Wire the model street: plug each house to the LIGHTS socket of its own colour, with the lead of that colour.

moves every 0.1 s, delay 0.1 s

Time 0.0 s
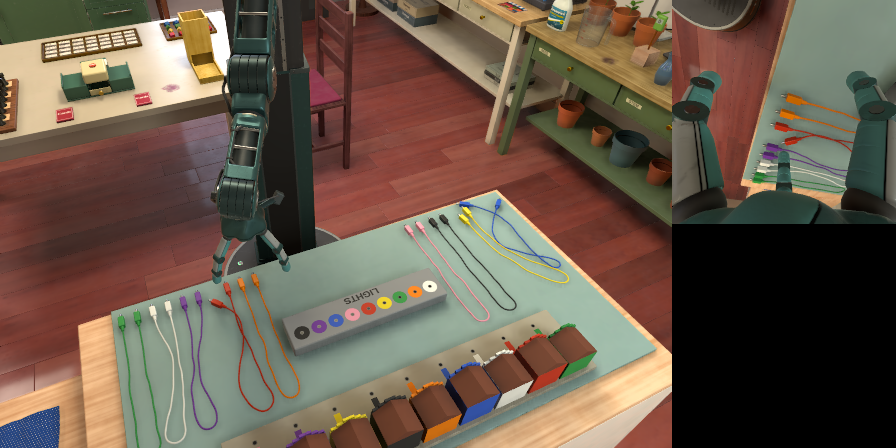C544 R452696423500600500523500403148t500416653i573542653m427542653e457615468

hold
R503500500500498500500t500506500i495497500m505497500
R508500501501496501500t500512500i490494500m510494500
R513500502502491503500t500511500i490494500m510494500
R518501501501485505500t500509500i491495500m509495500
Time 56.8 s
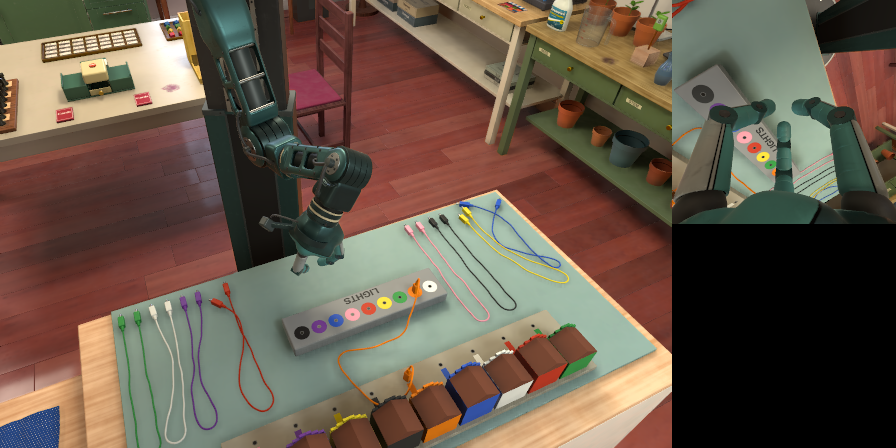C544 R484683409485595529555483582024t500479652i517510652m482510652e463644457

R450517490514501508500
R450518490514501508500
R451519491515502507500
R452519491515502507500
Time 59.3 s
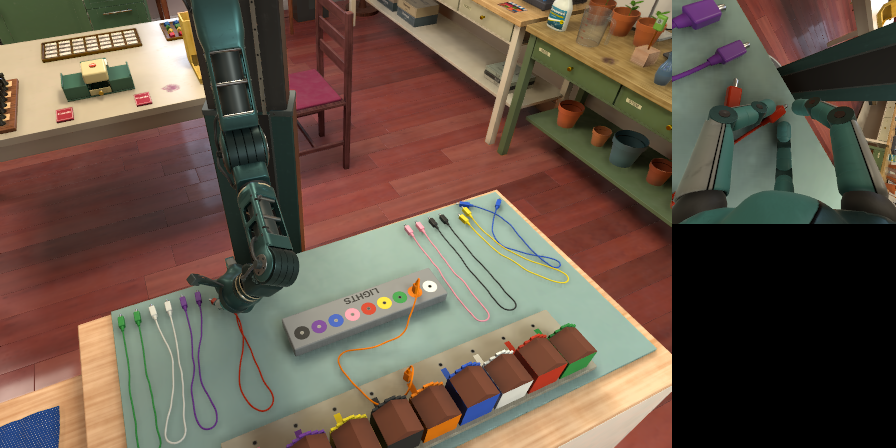C544 R445707414470567568565463566024t500479652i517510652m482510652e453642446

R500500500
hold
hold
hold
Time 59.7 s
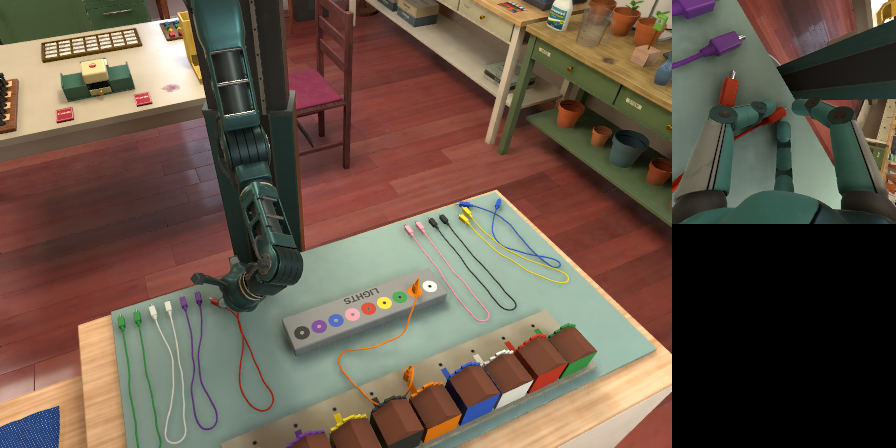C544 R446707415470567568565463566024t500479652i517510652m482510652e454642447

R499500499501504501500
R499500498503507501500
R499501497504511501500
R499501496505513501500
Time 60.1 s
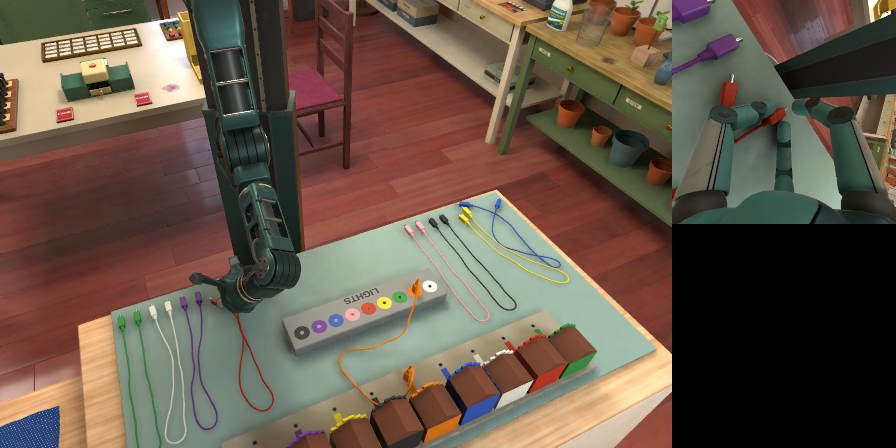C544 R446707415473565571569462562024t500479652i517510652m482510652e454640444

R498501496505513501500
R498501497504511501500
R499502499502507501500t500499501
R500502500501504501500
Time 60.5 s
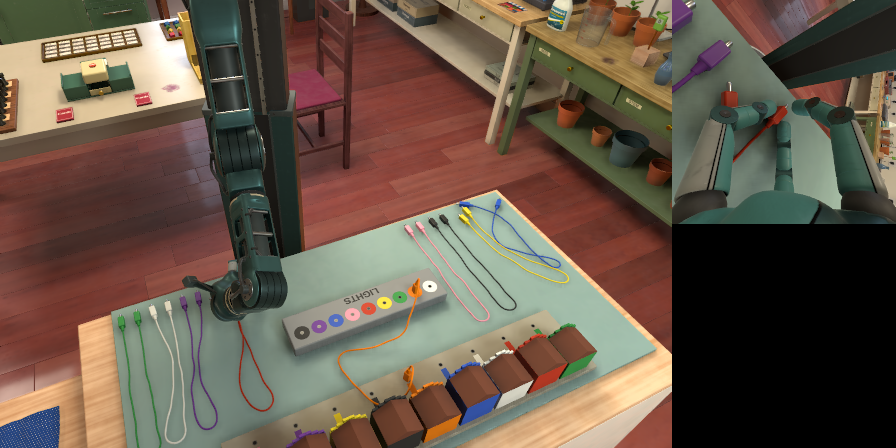C544 R445707413485560579579460546023t500481652i517510652m482510652e454632431

R500503501501502500500
Rt500497501
R499503501
Rt500496501
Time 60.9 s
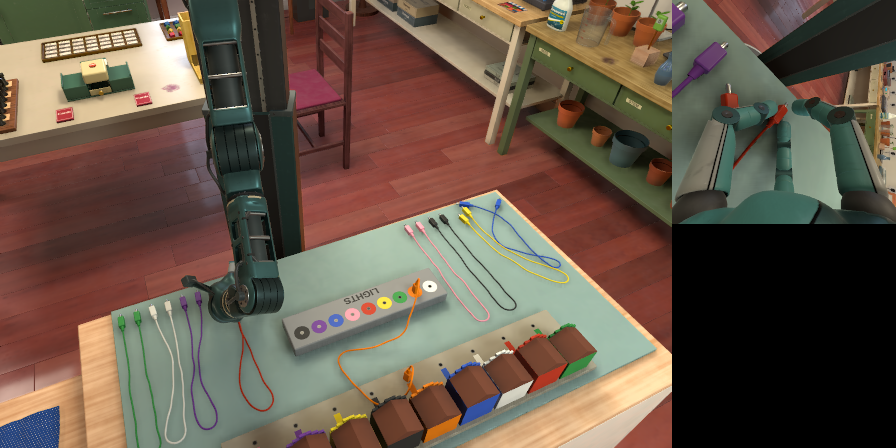C544 R446707413487559580582460542022t500482652i517510652m482510652e454629427

Rt500495501
Rm500500501
Rt500495502
hold
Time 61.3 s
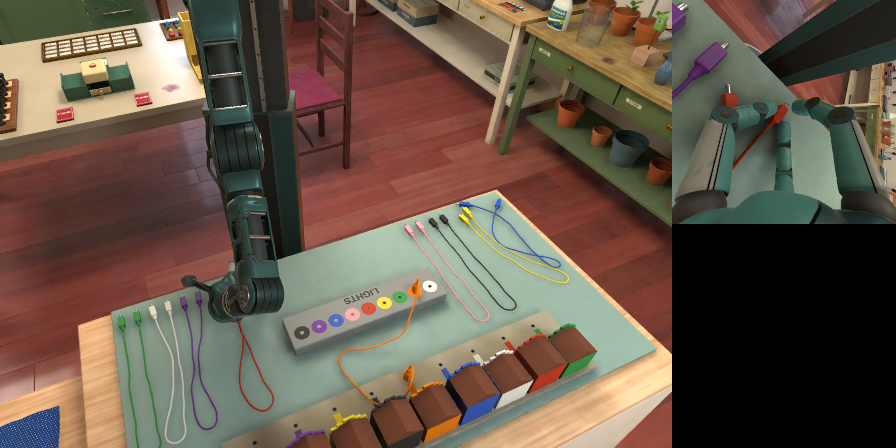C544 R446707413487559580582461542022t500481652i517510652m483510652e454629427

Rt500503501i496498500m504498500
Rt500504500m504497500
Rt500505500m505497500
Rt500504500i496498500m504497500
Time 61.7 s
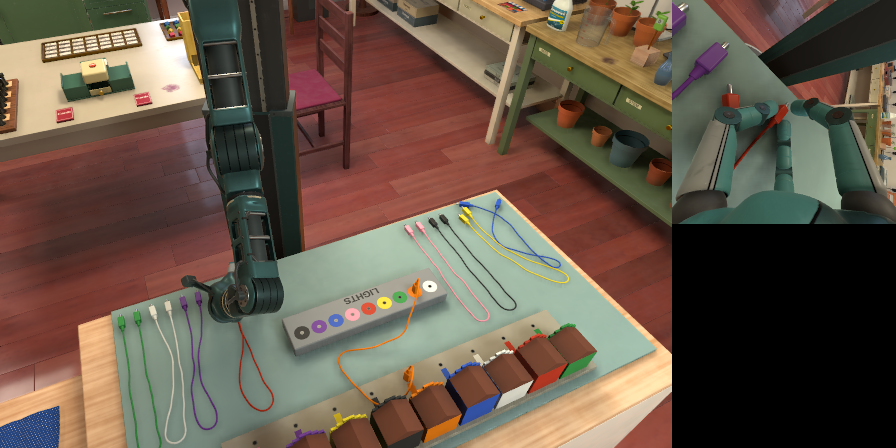C544 R445707413488559580582461542016t500484652i515509652m485509653e454629427

Rt500499500i496498500m500500499
Ri496498500m500500499
Ri496498500
Ri496498500
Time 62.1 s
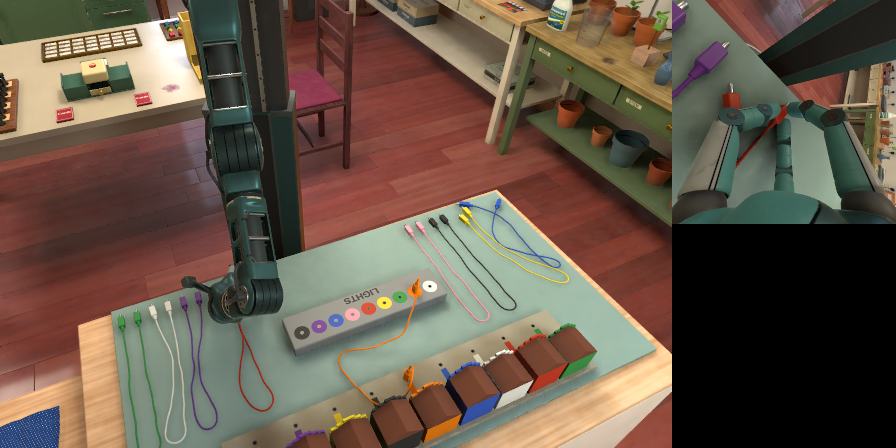C544 R446708413488559580582460542012t500486652i511506652m486508652e454629427

Ri496498500
Ri496497500
Rt500501500i498499499m502499499
Rt500503498i495497496m506496497
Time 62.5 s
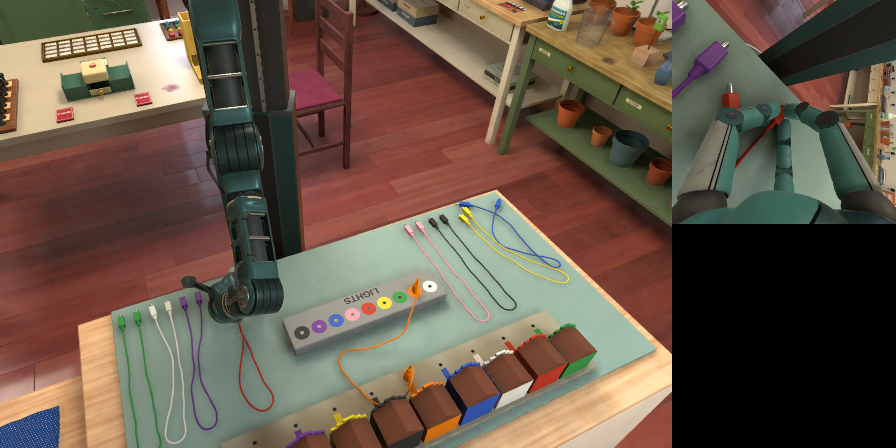C544 R446708413488559580582460542009t500486652i507504653m486508652e454629427

Rt500506497i492495494m510494495
Rt500507497i492496495m511494494
R499500500i494497496
R500497500i495497497
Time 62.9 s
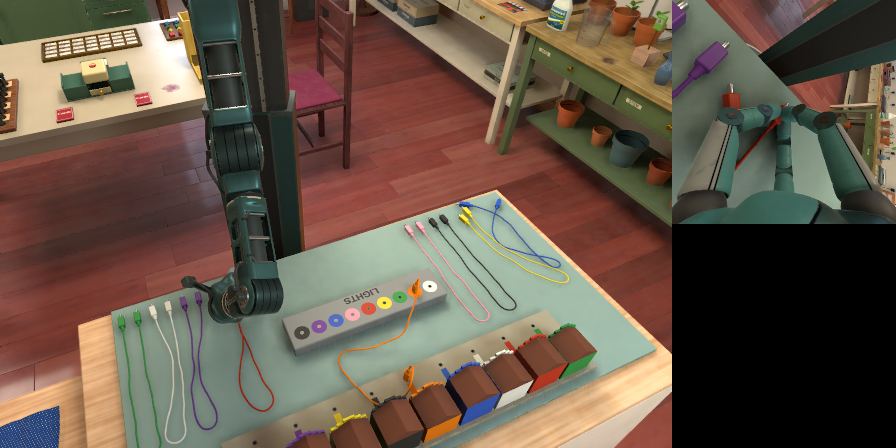C544 R445708413488559580582460542004t500487651i503502650m487507652e454629427

R500492499499500499500
R500487498498499499500t500504498i499500500m506496497
R503479493494499499500
R508471488490499499500m506496497
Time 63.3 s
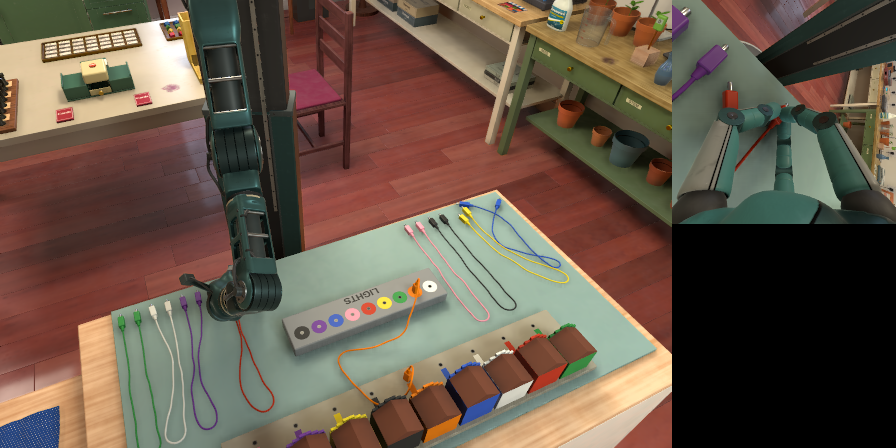C544 R445705413488560579581460543004t500487652i502501650m487507652e453633432

R514467482486499498500t500505498i498499499m507495497
R520466476483498497500t500506497i497498498m508495496
R525467470482498497500t500507497m509494495
R527468468482499497500t500507496i496497497m510493494
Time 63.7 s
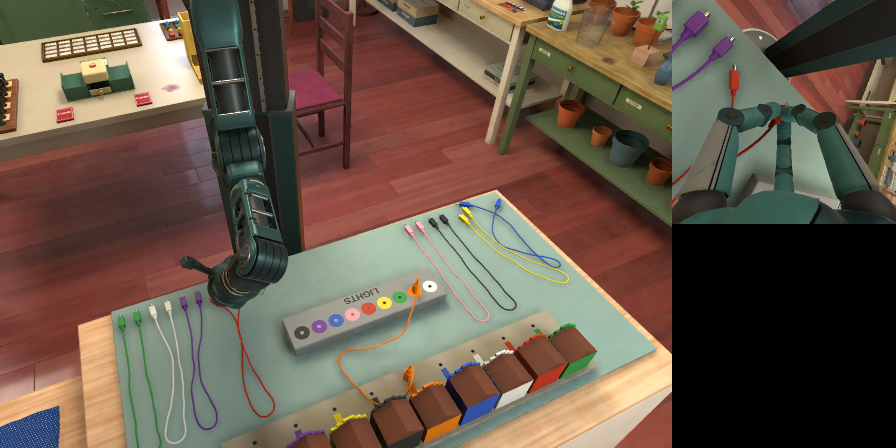C544 R450694406489573568579466550004t500487652i503501650m487507652e453638440

R529470468482500497500m510493494
R531472469481500496500t500506497i498499498m508494495
R533474471481500496500t500504498i500499500m506495497
R537477474481500497500m506495497
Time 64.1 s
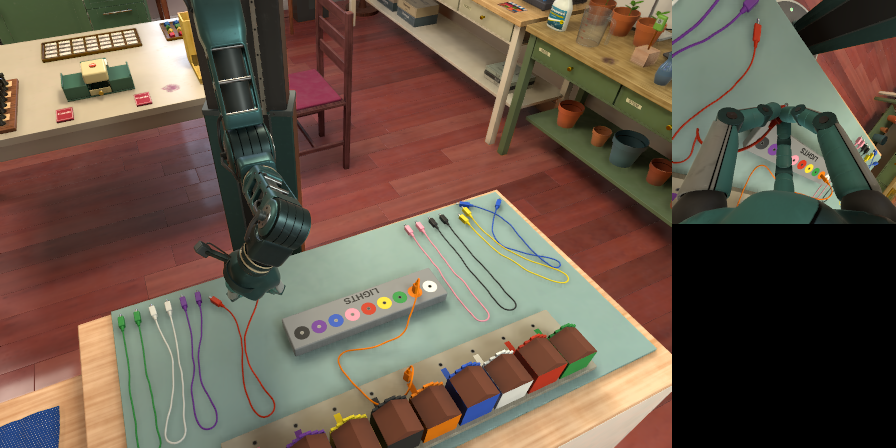C544 R463680391492590542577479560003t500487651i502501649m487507652e458636438

R541481478481500497500t500505498i500499500m506495497
R546485482481501497500m506495497
R549490489481501496500m506495497
R552494494481501496500m506494496
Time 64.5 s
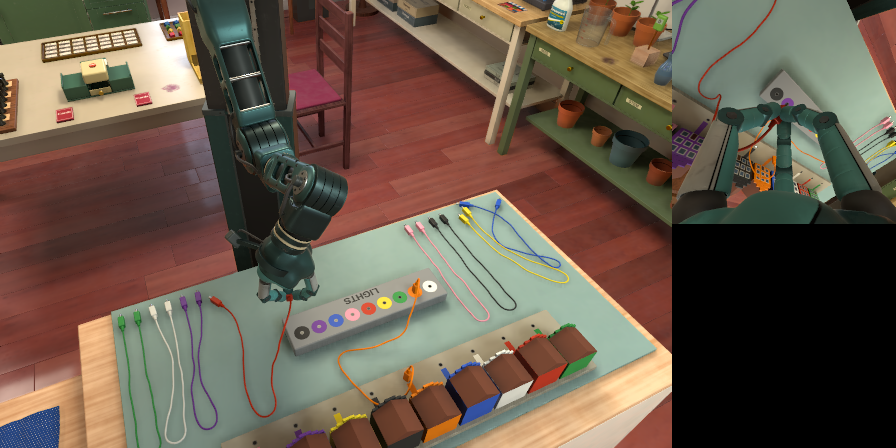C544 R481672381497599516577492564004t500487652i503502650m487507652e466634438

R553498502481500497500m506494496
R553500509481500497500m506494496
R548502521481501497500i500499500m506494497
R538505535481501497500i500499500m506494497
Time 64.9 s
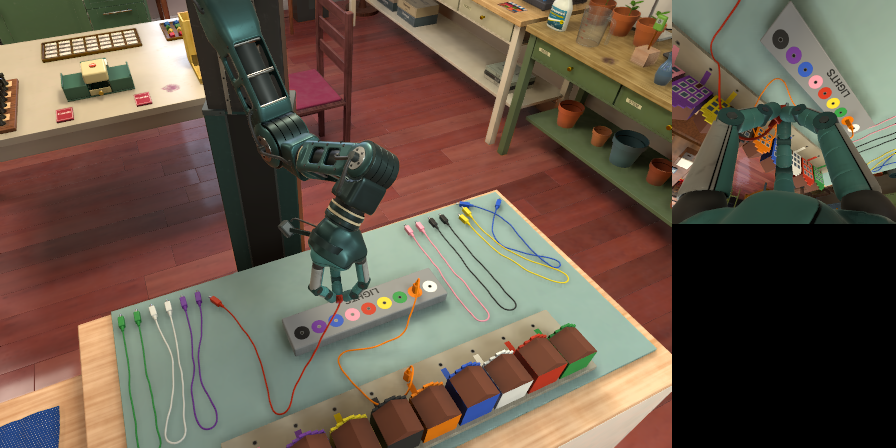C544 R503670380502599488577507564004t500487652i503502650m487507652e474635445

R526515541482501497500i500499500m506494497
R515530539482500497500i499499499m506494495
R507540529483500497500i500499500m506494496
R501544517485501497500i500499500m506494496
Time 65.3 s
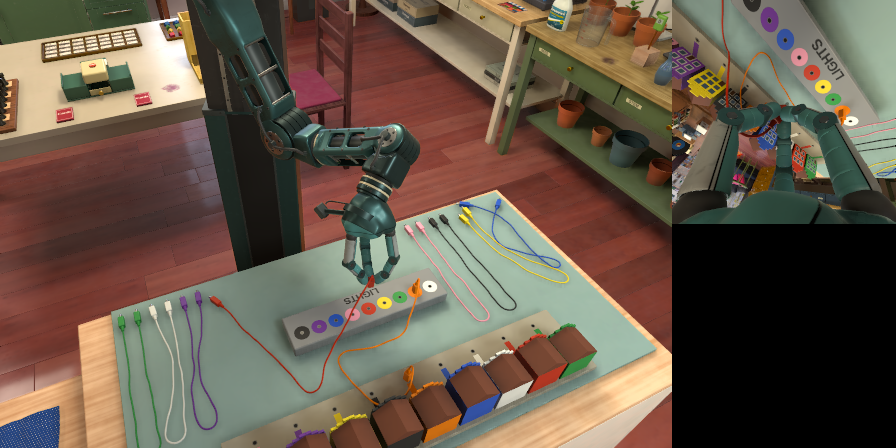C544 R516676395506592461578520559004t500487652i503502650m487507652e472642463

R499540507488501498500i501499500m506494496
R499531503493500499500i500499500m506494497
R500520501497500499500i501499500m506494496
R500512501i501499500m506494496
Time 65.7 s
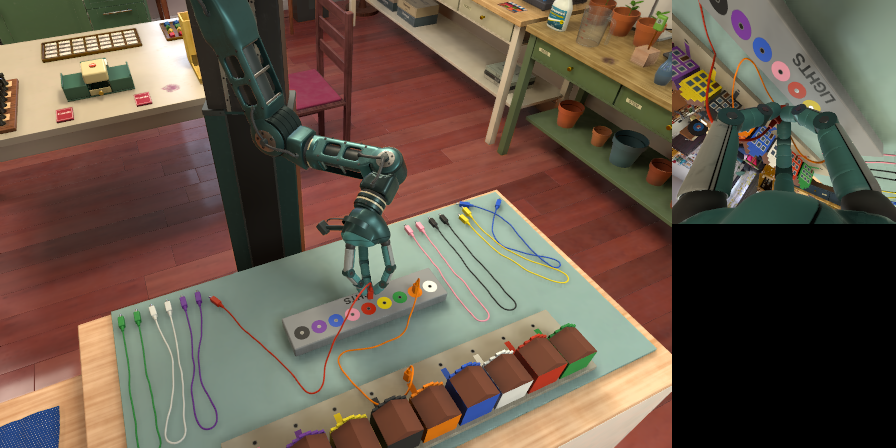C544 R516692399508584446579528554004t500487652i503502650m487507652e466646470

R500506501t500506497i501499500m506494496
Ri501499500m505494496
Ri501499500m505494496
Ri501499500m506494496
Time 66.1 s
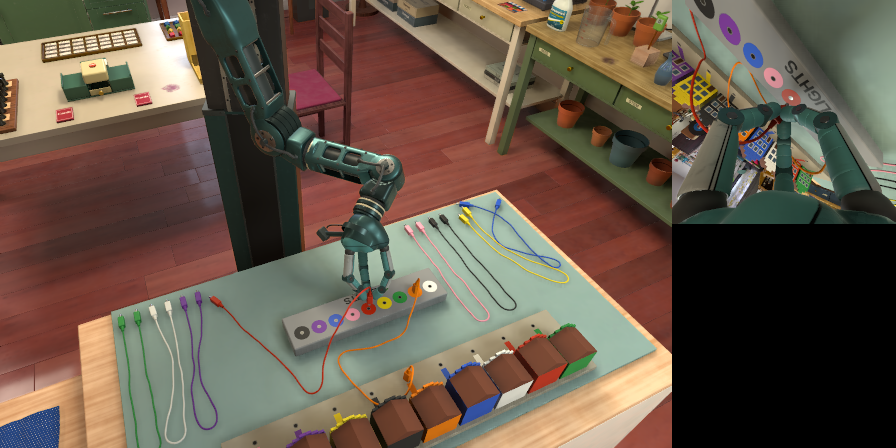C544 R516696400508583445579528554004t500487651i503502650m487507652e466646470

Ri501499500m506494496
R499501500t500508496i497497498m509491495
R499502500502500501500t500509496i496496498m510491494
R499504501503500501500i496496498m510490494
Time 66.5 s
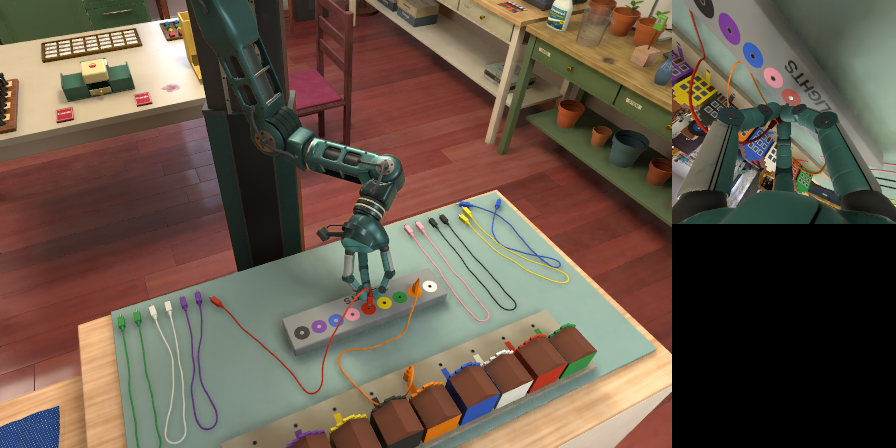C544 R516696400508583445579528554004t500487651i503502650m487507652e466646470

R500504500503501501500i497496498m510490494
R500505500i497497498m510490494
R500505500501500501500t500509495i497497497m510490493
R500505501i498497498m510490493
